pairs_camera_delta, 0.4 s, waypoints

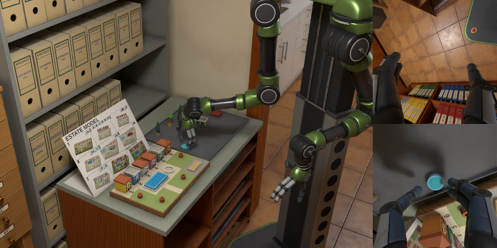R -5 82 2289, -1 85 52, 62 41 -67, 51, tips 0 -35 145, 12 33 146, -12 33 147. L 398 291 1781, -38 88 28, 79 14 60, 126, tips 0 75 145, 12 -74 147, -12 -74 147. Base. Camera 2095, 0 -85 -52

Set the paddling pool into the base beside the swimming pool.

R: position x=-2 y=+24 z=+14 rotation rx=+0.0 ry=+0.7 rz=-0.2 thumb thumb_x=+0 thumb_y=+0 thumb_z=+0 index index_x=+0 index_y=+0 index_z=+0 middle middle_x=+0 middle_y=+0 middle_z=+0 | L: position x=+0 y=+0 z=+0 | base forward=+0 left=+0 turn_left=+0.0
